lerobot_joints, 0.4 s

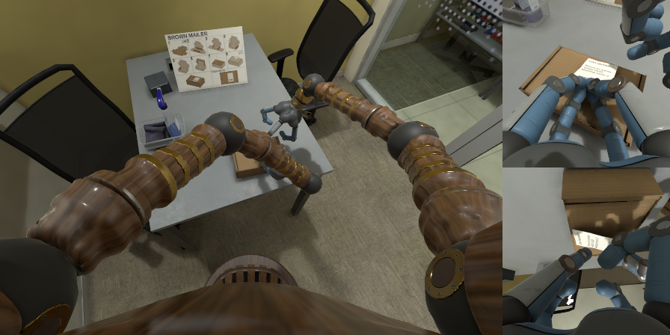R joints 32 59 -91 59 -84 69 54, 740 -93 152, -16 51 -85, -80 44 42, 15, tips 0 0 179, 34 0 132, 0 34 132, -34 0 133. L joints -21 65 -131 63 -138 98 106, 647 -62 120, 71 55 -44, 68 -37 64, 0, tips 0 8 177, 11 -1 179, 0 -11 178, -11 -1 179. Torso joints 530. Base. Head 0 62. Camera 104 -3 1005, 47 0 -88, 0 -100 0
{"right_j1.pos": 31.9, "right_j2.pos": 58.8, "right_j3.pos": -90.6, "right_j4.pos": 59.5, "right_j5.pos": -83.9, "right_j6.pos": 69.3, "right_j7.pos": 54.3, "right_grip.pos": 8, "right_thumb_x.pos": 0.0, "right_thumb_y.pos": -0.4, "right_thumb_z.pos": 179.2, "right_index_x.pos": 34.2, "right_index_y.pos": -0.1, "right_index_z.pos": 132.3, "right_middle_x.pos": 0.1, "right_middle_y.pos": 34.1, "right_middle_z.pos": 131.9, "right_ring_x.pos": -33.9, "right_ring_y.pos": -0.1, "right_ring_z.pos": 132.5, "left_j1.pos": -21.1, "left_j2.pos": 65.5, "left_j3.pos": -130.9, "left_j4.pos": 63.4, "left_j5.pos": -138.3, "left_j6.pos": 97.8, "left_j7.pos": 105.9, "left_grip.pos": 0, "left_thumb_x.pos": 0.0, "left_thumb_y.pos": 8.3, "left_thumb_z.pos": 177.3, "left_index_x.pos": 10.8, "left_index_y.pos": -0.7, "left_index_z.pos": 178.9, "left_middle_x.pos": 0.1, "left_middle_y.pos": -11.2, "left_middle_z.pos": 178.4, "left_ring_x.pos": -11.2, "left_ring_y.pos": -1.1, "left_ring_z.pos": 178.9, "t1.pos": 530.0, "forward.pos": 0.0, "left.pos": 0.0, "turn_left.pos": 0.0, "pan.pos": 0.1, "tilt.pos": 61.6}

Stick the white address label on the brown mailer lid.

{"right_j1.pos": 26.3, "right_j2.pos": 55.6, "right_j3.pos": -90.5, "right_j4.pos": 53.8, "right_j5.pos": -84.2, "right_j6.pos": 64.9, "right_j7.pos": 52.2, "right_grip.pos": 8, "right_thumb_x.pos": 0.0, "right_thumb_y.pos": -0.7, "right_thumb_z.pos": 179.4, "right_index_x.pos": 34.2, "right_index_y.pos": -0.1, "right_index_z.pos": 132.2, "right_middle_x.pos": 0.1, "right_middle_y.pos": 34.0, "right_middle_z.pos": 131.9, "right_ring_x.pos": -34.4, "right_ring_y.pos": -0.9, "right_ring_z.pos": 132.2, "left_j1.pos": -22.4, "left_j2.pos": 63.8, "left_j3.pos": -131.0, "left_j4.pos": 60.9, "left_j5.pos": -138.7, "left_j6.pos": 96.6, "left_j7.pos": 106.0, "left_grip.pos": 0, "left_thumb_x.pos": 0.0, "left_thumb_y.pos": -9.5, "left_thumb_z.pos": 165.4, "left_index_x.pos": -12.2, "left_index_y.pos": 0.5, "left_index_z.pos": 163.8, "left_middle_x.pos": 0.1, "left_middle_y.pos": 5.0, "left_middle_z.pos": 169.1, "left_ring_x.pos": 5.4, "left_ring_y.pos": 1.7, "left_ring_z.pos": 169.1, "t1.pos": 530.0, "forward.pos": 0.2, "left.pos": -0.2, "turn_left.pos": 0.0, "pan.pos": 0.1, "tilt.pos": 61.6}
